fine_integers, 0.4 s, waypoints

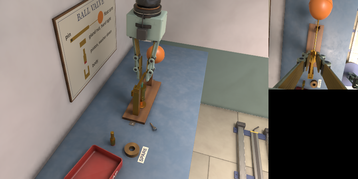R 782 -514 153, 0 0 -100, -100 0 0, 22. Camera 596 175 645, 24 -74 -63, -95 -32 2
78215,-51436,15261,-22244,22183,56,2208

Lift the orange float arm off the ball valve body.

78197,-51477,15202,-22241,22180,28,10
